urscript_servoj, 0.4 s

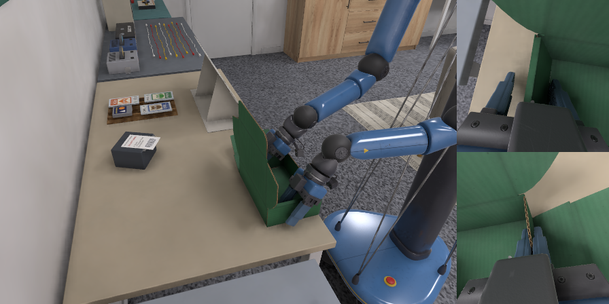R joints -20 10 70 -22 -35 31, 621 -73 834, 75 3 -67, 4 -100 -1, 7. L joints -12 9 76 -16 -52 18, 602 159 831, 58 11 -80, 4 -99 -10, 58. Torso joints 762. Base. Camera 902 725 1492, -19 -79 -58, -97 25 -1
servoj([-0.3429, 0.1658, 1.2214, -0.3915, -0.6069, 0.5370]) # right
rq_move(237) # right
servoj([-0.2010, 0.1506, 1.3329, -0.2853, -0.9075, 0.3207]) # left
rq_move(99) # left
set_torso([0.762])
set_base([0.000, 0.000, 0.0000])

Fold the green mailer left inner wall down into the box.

servoj([-0.3413, 0.1726, 1.1417, -0.4949, -0.5301, 0.6500]) # right
rq_move(255) # right
servoj([-0.1944, 0.1580, 1.3155, -0.2838, -0.8964, 0.3178]) # left
rq_move(254) # left
set_torso([0.761])
set_base([0.000, 0.000, 0.0008])
